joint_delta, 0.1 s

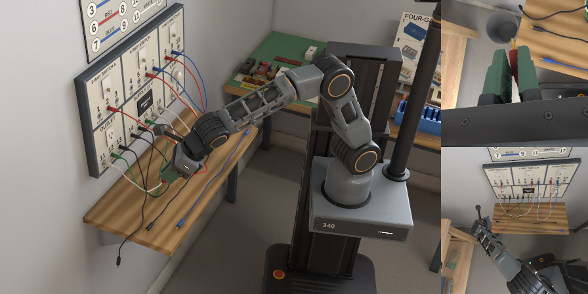R joints 59 19 91 -24 37 -140, 318 -510 257, 8 -60 -80, -99 -12 -1, 11. Torso joints 466. Base. Camera 1388 -236 1213, -78 -10 -62, -15 99 3

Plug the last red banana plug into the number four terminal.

R530425568467480519489 B500500500
